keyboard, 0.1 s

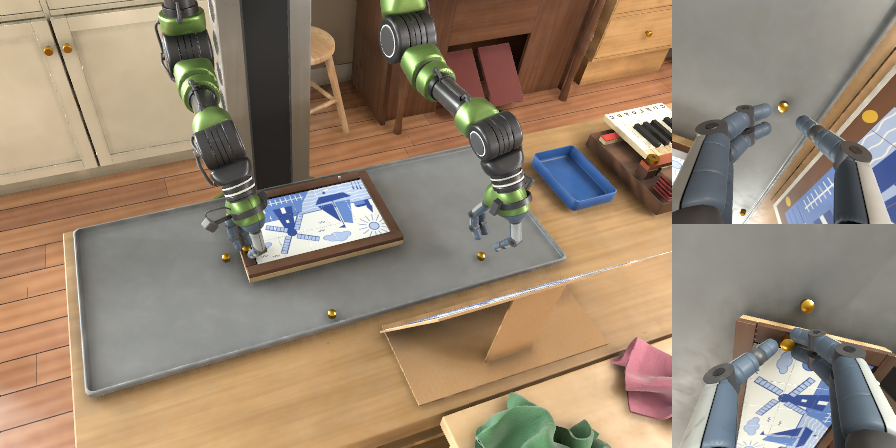R -141 891 753, -4 100 4, -64 -5 77, 13, tips 0 -15 146, 12 15 146, -12 15 147. L 353 874 780, -4 100 3, 64 5 -76, 26, tips 0 22 146, 12 -21 147, -12 -21 146. Base. Camera 1704, 3 73 68, 100 -4 0

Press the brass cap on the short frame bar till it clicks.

R> r1 w1 x5 thumb 0 2 -1 L> x1
